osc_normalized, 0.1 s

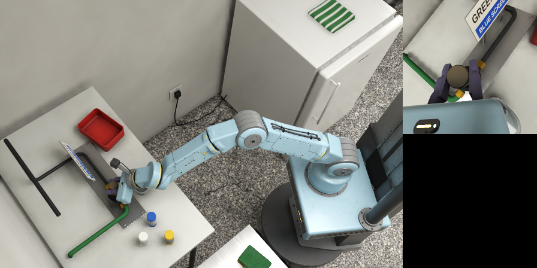R 857 -3 109, 80 -20 -56, -24 -97 1, 30. Base. Camera 707 643 1583, -11 -48 -87, -99 13 5

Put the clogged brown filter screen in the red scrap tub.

[0.002, 0.004, 0.055, 0.000, 0.000, 0.000, 1.00, 0.000, 0.000, 0.000]
